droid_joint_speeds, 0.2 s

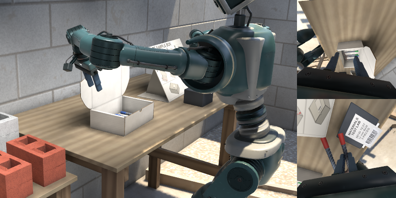R joints 103 83 -106 118 -90 86 -94, 362 -380 924, 0 0 -100, -78 -62 0, 11. L joints 107 56 -104 94 -60 78 -73, 476 230 1001, -4 -39 -92, 95 -29 8, 45. Torso joints 367. Base. Camera -424 1324 1398, 50 -82 -30, -85 -53 4

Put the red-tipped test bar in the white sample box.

[0.02, -0.60, -0.09, 0.16, 0.05, -0.14, 0.28, 1.00, -0.09, -0.28, 0.02, -0.79, 0.29, 0.03, 0.14, 0.59, -0.003, 0.000, 0.000, 0.00]
